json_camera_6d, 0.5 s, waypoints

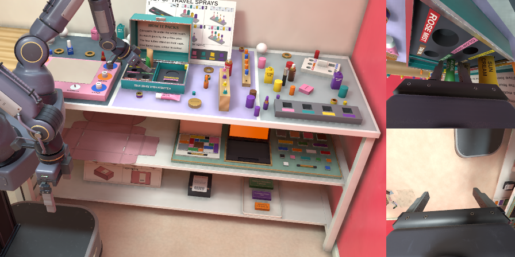R -354 165 1112, -5 79 60, 8 -60 80, 110. L -203 -266 1829, 62 41 68, -41 -56 72, 35. Base. Camera 1749, 5 -79 -61
{"right": {"position": [-0.354, 0.165, 1.112], "rotation": [-0.995, -0.089, 0.038, 0.084, -0.600, 0.796], "gripper": 0.110}, "left": {"position": [-0.203, -0.266, 1.829], "rotation": [-0.672, 0.719, 0.179, -0.413, -0.564, 0.716], "gripper": 0.035}, "base": [0.000, 0.000, 0.000]}

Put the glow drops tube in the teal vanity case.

{"right": {"position": [-0.354, 0.165, 1.112], "rotation": [-0.995, -0.088, 0.039, 0.084, -0.600, 0.795], "gripper": 0.110}, "left": {"position": [-0.218, -0.275, 1.788], "rotation": [-0.742, 0.656, 0.138, -0.373, -0.575, 0.729], "gripper": 0.035}, "base": [0.000, 0.000, 0.000]}
